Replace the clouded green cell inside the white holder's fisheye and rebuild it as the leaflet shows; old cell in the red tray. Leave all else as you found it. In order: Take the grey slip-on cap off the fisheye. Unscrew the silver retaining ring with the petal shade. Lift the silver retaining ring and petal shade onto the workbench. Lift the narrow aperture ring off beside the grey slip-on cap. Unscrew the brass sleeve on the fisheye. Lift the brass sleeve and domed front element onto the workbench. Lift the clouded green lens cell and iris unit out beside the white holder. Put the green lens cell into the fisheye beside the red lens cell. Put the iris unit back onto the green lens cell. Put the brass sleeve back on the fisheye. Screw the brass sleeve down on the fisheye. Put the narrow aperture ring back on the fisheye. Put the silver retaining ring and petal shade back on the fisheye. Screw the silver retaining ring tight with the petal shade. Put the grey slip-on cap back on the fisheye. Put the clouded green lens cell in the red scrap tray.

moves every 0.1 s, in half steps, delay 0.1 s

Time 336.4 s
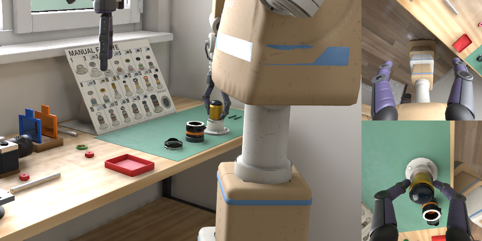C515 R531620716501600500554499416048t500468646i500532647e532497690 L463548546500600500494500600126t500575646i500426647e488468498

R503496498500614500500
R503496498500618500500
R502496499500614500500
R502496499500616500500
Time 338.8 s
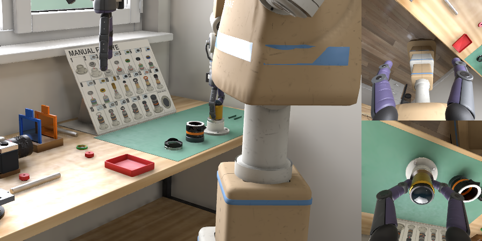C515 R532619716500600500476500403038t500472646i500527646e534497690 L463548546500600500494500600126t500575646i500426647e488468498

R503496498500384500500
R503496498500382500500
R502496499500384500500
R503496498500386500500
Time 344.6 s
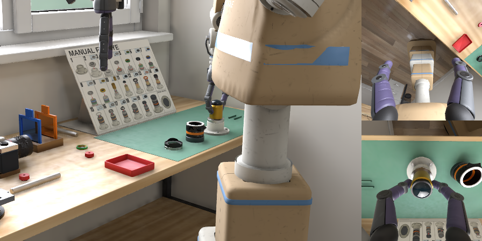C515 R532616716500600499447500415039t500472646i500527646e534493690 L463548546500600500494500600126t500575646i500426647e488468498

R503496498500382500500
R503496498500382500500
R502496499500384500500
R502498499500384500500
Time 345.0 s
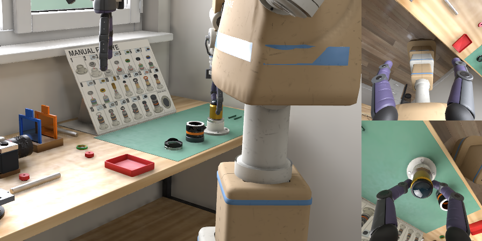C515 R531616716501600499527499404039t500472646i500527646e532493690 L463548546500600500494500600126t500575646i500426647e488468498

R503496498500382500500
R503496498501384502500
R502498499500384500500
R502496499500384500500
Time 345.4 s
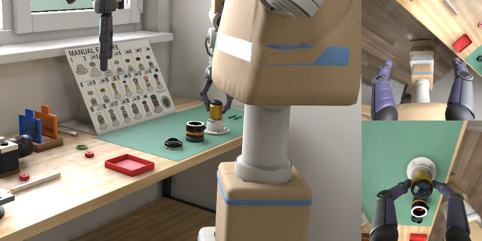C515 R531616715501600500589499455039t500472646i500527646e530493689 L463548546500600500494500600126t500575646i500426647e488468498

R502496499500384500500
R503496498501382502500
R503494498501386502500
R502494499500382500500
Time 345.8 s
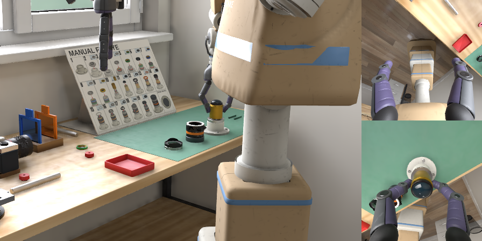C515 R532615716501600501594499535039t500472646i500527646e528494689 L463548546500600500494500600126t500575646i500426647e488468498

R502492499500392500500
R500494497500430500500
R503496498500472500500
R502496499
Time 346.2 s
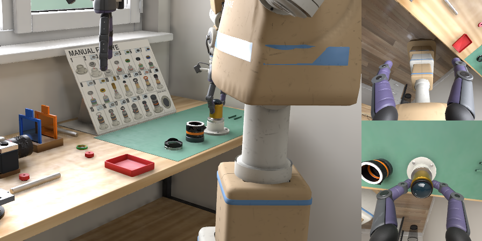C515 R531615715500600501547499588039t500472646i500527646e525494689 L463548546500600500494500600126t500575646i500426647e488468498

hold
Rt500512496i500483495
Rt500521493i500470489e511498501
Rt500528488i500461481e520496503
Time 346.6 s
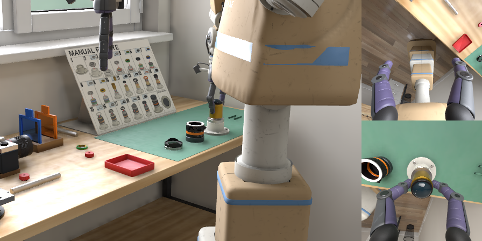C515 R531615716500600501546499589038t500472646i500527646e525494689 L463548546500600500494500600126t500575646i500426647e488468498

Ri500460481e526500505
Rt500528488i500459480e525498503
Re525500503
Re527498502
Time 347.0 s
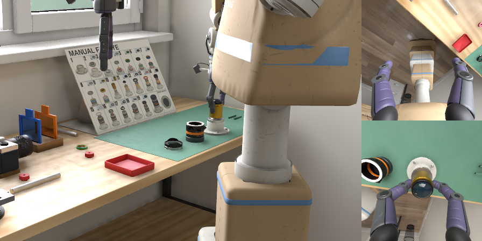C515 R531615716500600500546500589037t500474645i500527646e530493689 L463548546500600500494500600126t500575646i500426647e488468498

Re527500502
Re522504503
R503496498e521502501
Re522508503
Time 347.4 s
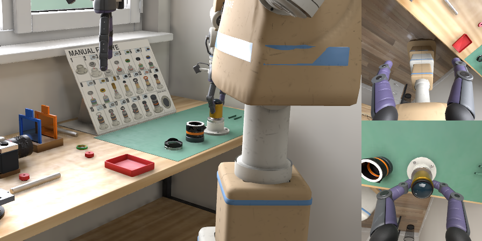C515 R531615716500600500546500589037t500474645i500527646e535492690 L463548546500600500494500600126t500575646i500426647e488468498

R503492498
R502482499
R503466498500500500500
R502448499
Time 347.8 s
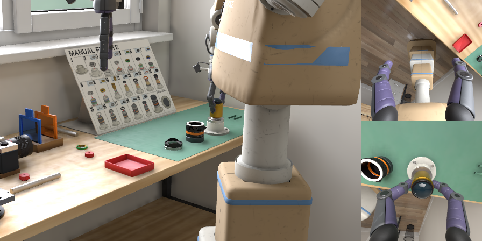C515 R531614716500600501546499589037t500474645i500527646e538492690 L463548546500600500494500600126t500575646i500426647e488468498

R500438497
R494440492
R482454486
R465470481
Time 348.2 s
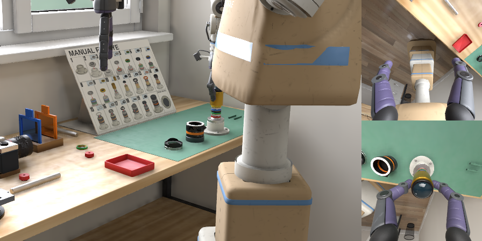C515 R531603715500600501546499589037t500474645i500527646e540482687 L463548546500600500494500600126t500575646i500426647e488468498

R448484472
R429492461
R415494452e486516505
R407496448
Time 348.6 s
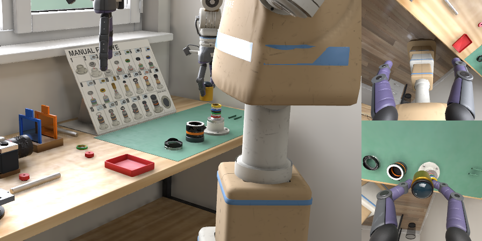C515 R520600710500600501546499589037t500474645i500527646e538479686 L463548546500600500494500600126t500575646i500426647e488468498

R401496447
R403498446
R413504453
R428516459498500501500
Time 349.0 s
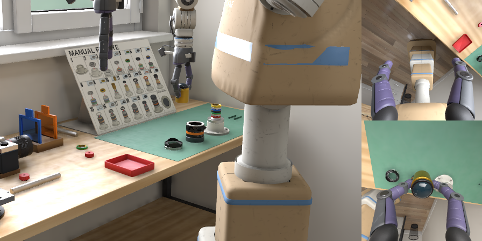C515 R500600700500600501546499589037t500474645i500527646e534485688 L463548546500600500494500600126t500575646i500426647e488468498

R444532467
R463548478
R478564484
R491578492
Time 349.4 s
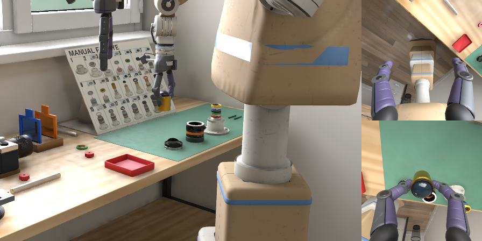C515 R487607693500600499546500589037t500474645i500527646e530501690 L463548546500600500494500600126t500575646i500426647e488468498

R499580496
R503570498
R502550499
R502530499
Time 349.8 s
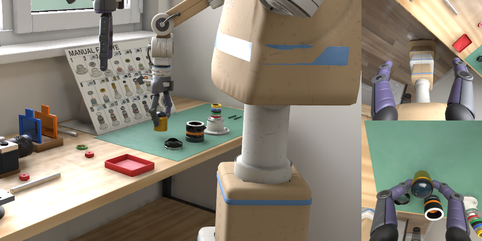C515 R486623692500600499546501589037t500474645i500527646e528518689 L463548546500600500494500600126t500575646i500426647e488468498

R502516499t500516495i500475492
R503506498t500501500i500497500
Rt500498500i500502500
Rt500497500i500504500
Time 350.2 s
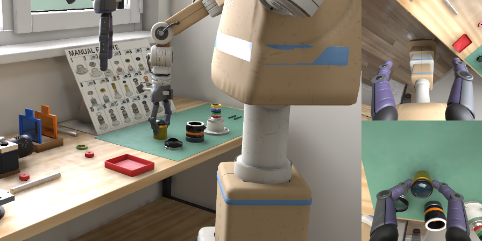C515 R486628692500600500546500589038t500473646i500527646e528523687 L463548546500600500494500600126t500575646i500426647e488468498

Rt500494500i500507500
Rt500493500
Rt500495500i500504500
hold
